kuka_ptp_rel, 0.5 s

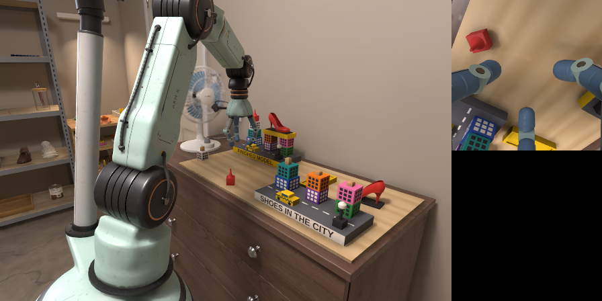R joints -28 10 95 -6 66 28, 404 207 1024, 0 -1 -100, 100 4 0, 56, tips 0 -35 147, 31 18 146, -32 18 146. Torso joints 199. Base. Camera -187 -481 1275, 58 76 -30, 79 -61 -1

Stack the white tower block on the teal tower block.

PTP_REL {A1 -11.60, A2 10.44, A3 -12.04, A4 -1.68, A5 2.72, A6 11.22}
GRIP(55.8)
